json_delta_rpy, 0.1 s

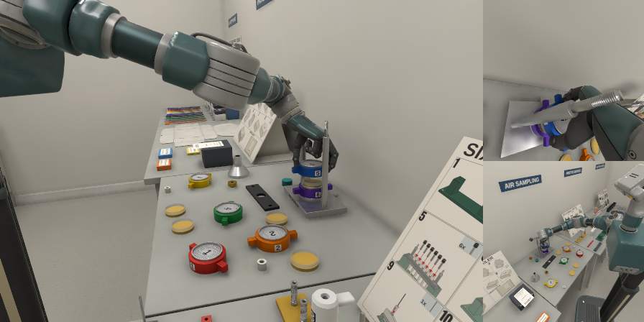R 609 -304 105, -12 -7 -99, 49 -87 0, 68, tips 15 4 125, 24 87 125, 6 88 125, -10 42 56, -22 42 51. Base. Camera -11 -833 388, 56 77 -31, 80 -60 -5

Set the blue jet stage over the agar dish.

{"arm": {"position": {"x": 0.7, "y": 0.2, "z": -3.3}, "grip": 0.56}}
